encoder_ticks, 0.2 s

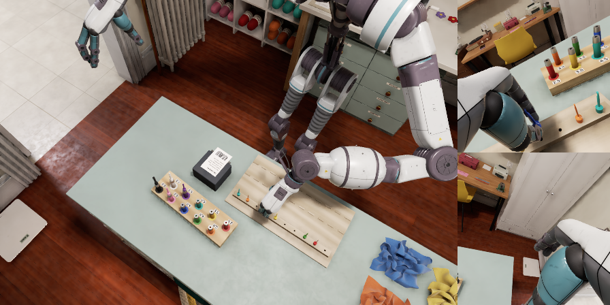R joints 95 46 -50 97 57 -104 47, 749 -291 587, 0 0 -100, 98 -20 0, 119, tips 21 -13 152, 30 130 154, 6 130 155. L joints 37 52 -47 116 21 -66 66, 629 239 78, 8 -11 -99, -98 -17 -6, 0, tips 21 -45 153, 24 -71 155, 9 -54 84. Torso joints 550. Base. Camera 1027 414 1242, -35 -33 -87, -70 72 1
3127,2569,1484,3148,2698,868,2577,119,21,-13,152,30,130,154,6,130,155,2465,2643,1518,3364,2283,1295,2802,0,21,-45,153,24,-71,155,9,-54,84,550,0,0,2048

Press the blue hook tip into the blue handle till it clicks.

3127,2570,1484,3147,2698,869,2576,119,21,-13,152,30,130,154,6,130,155,2521,2583,1512,3336,2296,1245,2773,0,24,-61,147,27,-54,149,9,-54,80,550,0,0,2048
